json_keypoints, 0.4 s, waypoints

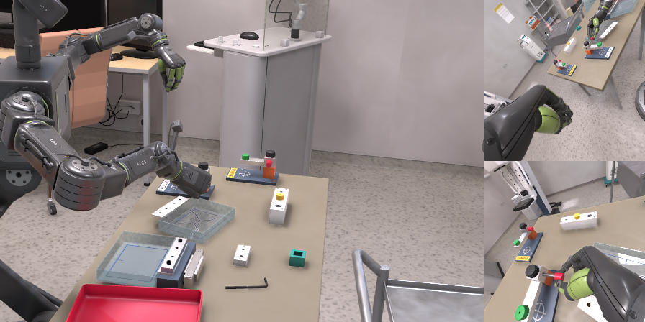R 467 -91 62, 6 81 -59, 93 -25 -26, 4, tips 20 34 124, 20 59 126, 6 45 62, -10 43 56, -22 42 50. L 386 385 202, 1 0 -100, -70 71 0, 0, tips 15 -42 124, 24 -50 125, 6 -50 125, -10 -41 60, -21 -40 55. Base. Camera 391 -1674 759, 11 92 -37, 99 -10 5
{"right": {"points": [460.6, -188.3, 132.8, 456.3, -88.3, 65.6, 478.4, -94.3, 59.4], "thumb": [19.6, 33.7, 123.8], "index": [19.8, 59.2, 125.5], "middle": [6.2, 45.5, 62.3], "ring": [-10.1, 43.2, 55.5], "little": [-22.0, 41.9, 50.4]}, "left": {"points": [385.3, 385.0, 322.4, 378.9, 392.4, 202.3, 392.9, 378.1, 202.4], "thumb": [15.2, -41.6, 124.2], "index": [24.0, -49.9, 125.3], "middle": [6.0, -49.7, 125.3], "ring": [-9.8, -41.0, 60.0], "little": [-21.3, -39.9, 54.5]}, "base": [0.0, 0.0, 0.000]}

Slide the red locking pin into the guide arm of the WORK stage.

{"right": {"points": [461.3, -183.7, 132.9, 458.9, -84.1, 65.3, 477.5, -89.2, 60.0], "thumb": [22.4, 53.8, 115.9], "index": [19.7, 38.6, 116.5], "middle": [6.2, 45.5, 62.2], "ring": [-10.2, 43.5, 55.4], "little": [-21.6, 41.9, 50.4]}, "left": {"points": [385.4, 385.1, 322.3, 378.8, 392.6, 202.3, 393.0, 378.1, 202.3], "thumb": [15.9, -45.1, 123.2], "index": [23.0, -47.8, 124.2], "middle": [6.0, -48.5, 124.2], "ring": [-9.9, -40.7, 59.8], "little": [-21.0, -39.8, 54.9]}, "base": [0.0, -0.1, 0.000]}
